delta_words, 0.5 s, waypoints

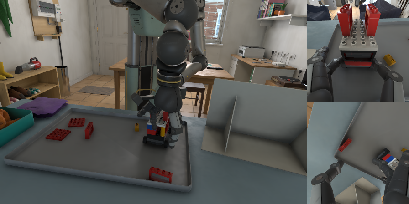R 42 274 442, -2 100 4, -49 -5 87, 73, tips 0 -46 145, 23 103 129, 0 45 147, -23 100 132. L 59 362 673, -20 44 -88, -96 7 26, 58, tips 0 40 145, 23 -77 145, 0 -36 147, -23 -78 145. Base. Camera 410, 2 38 92, 100 -6 0

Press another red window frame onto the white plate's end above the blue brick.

R right 3 down 26 near 24 tipnear 1 ccw 21 tipright 1 open 1t500500500i500500500m500501500r500503497 L down 1 tipaway 0 close 15t500481496i500499499m500529492r500500500 B500500500
